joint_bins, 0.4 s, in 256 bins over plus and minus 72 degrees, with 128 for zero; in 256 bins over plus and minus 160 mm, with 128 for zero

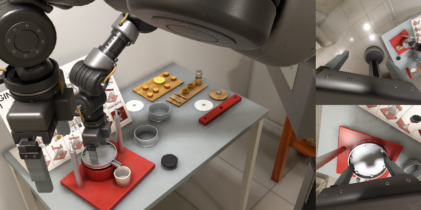R joints 77 4 -126 53 -52 10 -25, 590 -142 97, 0 0 -100, -12 -99 0, 87. L joints 131 29 -128 95 -72 34 150, 547 283 518, 0 0 -100, 0 -100 0, 110. Torso joints 937. Base. Camera 375 672 909, 2 -79 -61, -100 -1 -2

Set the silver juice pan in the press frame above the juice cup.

126 127 127 125 129 129 127 214 128 128 128 128 128 128 128 255 128 128 128 128
